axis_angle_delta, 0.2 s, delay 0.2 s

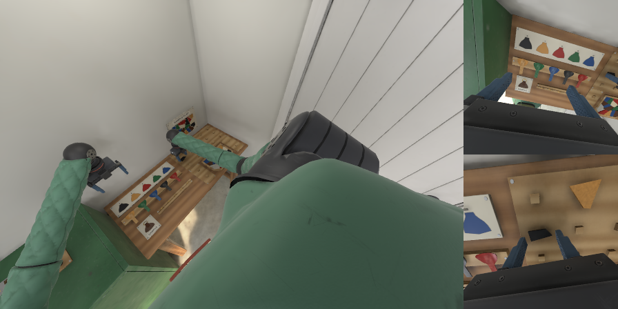R 766 -411 35, -1 0 -100, 11 -99 0, 58. L 763 -35 262, 0 0 -100, 0 -100 0, 110. Base. Camera 108 -65 929, 34 -50 -80, -83 -57 1

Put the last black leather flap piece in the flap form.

right position: 0.0 0.0 -1.2
left position: 0.0 0.0 0.0
